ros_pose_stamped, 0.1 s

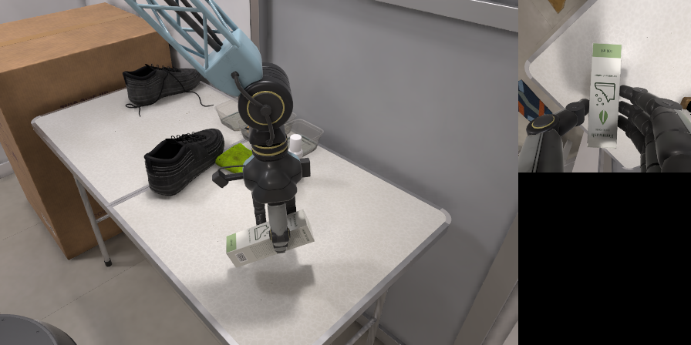R 816 143 117, 8 -2 -100, -12 99 -3, 42, tips 0 -34 176, 30 30 178, 0 30 178, -30 30 178. Camera 823 -417 675, -6 80 -60, 100 6 -2
pose: {position: {x: 0.8160, y: 0.1426, z: 0.1165}, orientation: {x: -0.063, y: 0.997, z: -0.013, w: 0.040}}
gripper: {position: 0.0415}
thumb: {thumb_x: 0.0000, thumb_y: -0.0344, thumb_z: 0.1759}
index: {index_x: 0.0303, index_y: 0.0303, index_z: 0.1781}
middle: {middle_x: 0.0000, middle_y: 0.0304, middle_z: 0.1781}
ring: {ring_x: -0.0303, ring_y: 0.0304, ring_z: 0.1781}

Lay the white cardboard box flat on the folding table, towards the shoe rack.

pose: {position: {x: 0.8229, y: 0.1269, z: 0.0985}, orientation: {x: -0.077, y: 0.996, z: -0.017, w: -0.045}}
gripper: {position: 0.0269}
thumb: {thumb_x: 0.0000, thumb_y: -0.0268, thumb_z: 0.1745}
index: {index_x: 0.0303, index_y: 0.0269, index_z: 0.1773}
middle: {middle_x: 0.0000, middle_y: 0.0267, middle_z: 0.1771}
ring: {ring_x: -0.0303, ring_y: 0.0267, ring_z: 0.1771}
